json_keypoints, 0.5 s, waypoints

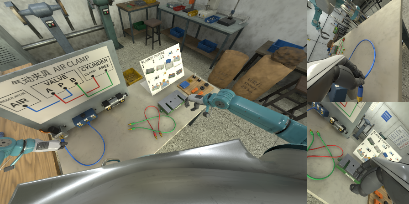R 381 -301 162, 0 0 -100, 91 42 0, 20, tips 15 29 124, 24 64 126, 6 64 125. L 317 489 71, 30 8 -95, 6 99 10, 0, tips 16 -39 124, 23 -46 124, 7 -48 126. Base. Camera 93 -13 716, 55 -10 -83, -18 -98 0
{"right": {"points": [381.1, -300.7, 282.3, 362.6, -309.2, 162.3, 399.2, -292.1, 162.2], "thumb": [15.5, 28.8, 124.3], "index": [23.6, 64.5, 125.5], "middle": [5.9, 64.0, 125.1]}, "left": {"points": [280.3, 479.8, 185.3, 317.3, 498.9, 72.3, 316.2, 479.0, 70.4], "thumb": [15.7, -39.3, 124.3], "index": [23.4, -46.2, 124.2], "middle": [7.4, -48.3, 126.2]}, "base": [0.0, 0.0, 0.000]}

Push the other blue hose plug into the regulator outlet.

{"right": {"points": [381.0, -300.7, 282.3, 362.5, -309.2, 162.3, 399.1, -292.1, 162.3], "thumb": [15.1, 28.7, 124.3], "index": [23.8, 65.2, 125.6], "middle": [6.0, 63.9, 125.2]}, "left": {"points": [283.8, 482.1, 185.3, 320.8, 501.3, 72.4, 319.7, 481.4, 70.4], "thumb": [16.4, -53.3, 119.1], "index": [21.6, -41.3, 122.1], "middle": [4.9, -40.2, 121.3]}, "base": [-0.1, 0.0, 0.000]}
